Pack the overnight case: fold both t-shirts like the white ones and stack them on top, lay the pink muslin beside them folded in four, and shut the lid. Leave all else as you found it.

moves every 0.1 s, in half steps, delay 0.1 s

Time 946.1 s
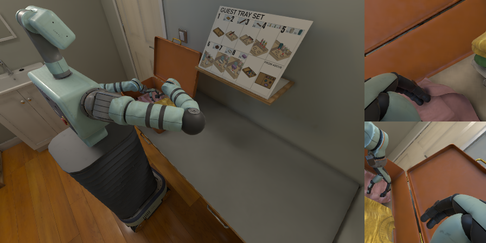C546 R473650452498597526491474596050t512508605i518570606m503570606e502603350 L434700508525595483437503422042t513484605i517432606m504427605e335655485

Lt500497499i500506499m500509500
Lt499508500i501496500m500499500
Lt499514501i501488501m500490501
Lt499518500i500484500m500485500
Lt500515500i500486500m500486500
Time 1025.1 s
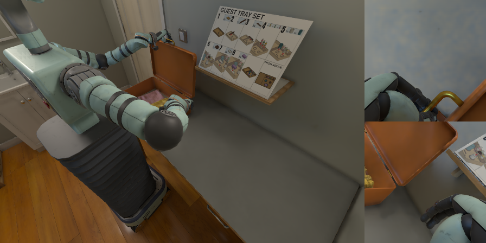C546 R497645407508598519541480589050t512508605i518571606m503570606e485571313 L472599522551571548448570451000t513464603i518458605m503461603e368612489

L458488464
L459490466e479520496
L464490468
L466490471498500501500
L471490474
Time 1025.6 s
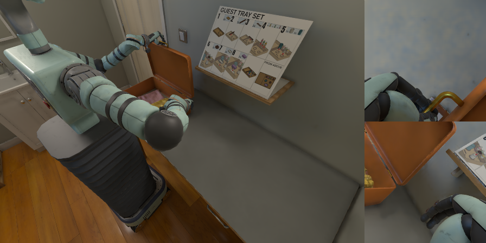C546 R497645407508598519541480589050t512508605i518571606m503570606e485571313 L463598514551572547447569451000t513465603i518459605m503461603e362618487

L475492479
L484492487
hold
hold
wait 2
L493492495
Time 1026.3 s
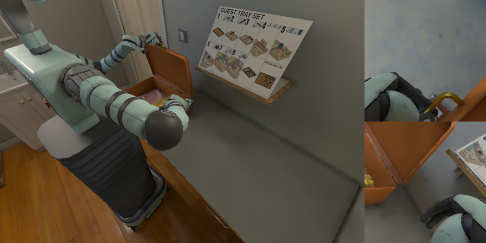C546 R497645407508598519541480589050t512508605i518571606m503570606e485571313 L460598512551573547447569450000t513465603i518459605m503461603e361620486

hold
hold
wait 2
L492494491500500503500
L489496486
L482496481
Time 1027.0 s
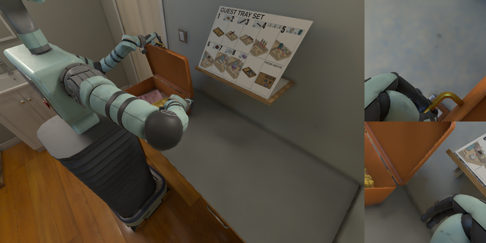C546 R497645407508598519541480589050t512508605i518571606m503570606e485571313 L460599511550573547446568450000t512465603i518459605m503461603e361621485

L474496477498500501500
L469498471
L464500468e480516491
L461502465
L461504465498500501500
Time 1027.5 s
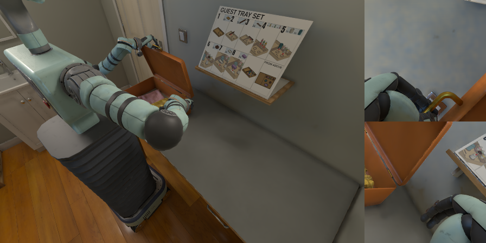C546 R497645407508598519541480589050t512508605i518571606m503570606e485571313 L453600504550574546446568450000t512465603i518459605m503461603e356625482

L461506465
L460508463500500503500
L460510463
L461512465497500503500t505477489e473520483
L461514465e472518484
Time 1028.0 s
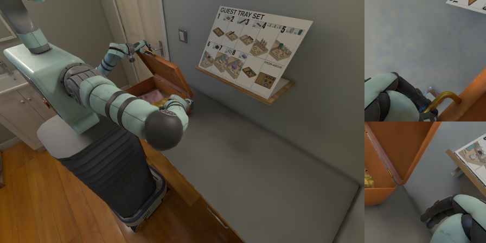C546 R497645407508598519541480589050t512508605i518571606m503570606e485571313 L443604495549575545445567449000t512465603i518460605m503461603e349632476

L462514466e472520481
L465514466i498516492
L468514470500500503500
L470514473
L474512477498500501500
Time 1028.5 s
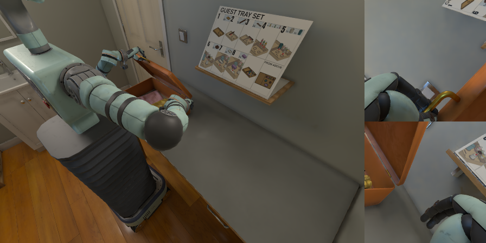C546 R497645407508598519541480589050t512508605i518571606m503570606e485571313 L436609488548575545445566449000t513465604i518459605m503462603e343636472

L479510484
L484506487t505476488
L488502492
hold
hold
